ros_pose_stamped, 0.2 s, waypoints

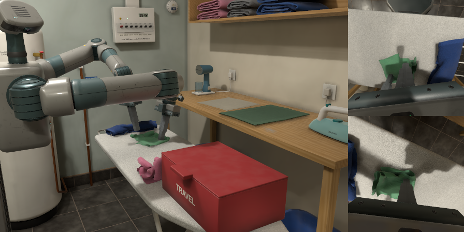R 616 7 898, -25 0 -97, 24 -97 -6, 0. L 520 77 941, 17 -9 -98, -23 96 -13, 0. Base. Camera 38 -1261 1369, 44 86 -25, 89 -46 -2
right_pose: {position: {x: 0.6157, y: 0.0072, z: 0.8983}, orientation: {x: -0.984, y: -0.122, z: 0.126, w: 0.017}}
right_gripper: {position: 0.0000}
left_pose: {position: {x: 0.5201, y: 0.0769, z: 0.9406}, orientation: {x: -0.122, y: 0.988, z: -0.055, w: 0.078}}
left_gripper: {position: 0.0000}
base: {forward: 0.0000, left: 0.0000, turn_left: 0.000}

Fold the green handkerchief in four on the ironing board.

right_pose: {position: {x: 0.6156, y: 0.0075, z: 0.8974}, orientation: {x: -0.984, y: -0.123, z: 0.126, w: 0.018}}
left_pose: {position: {x: 0.5173, y: 0.0625, z: 0.9375}, orientation: {x: -0.108, y: 0.986, z: -0.032, w: 0.121}}
base: {forward: 0.0000, left: 0.0001, turn_left: 0.001}
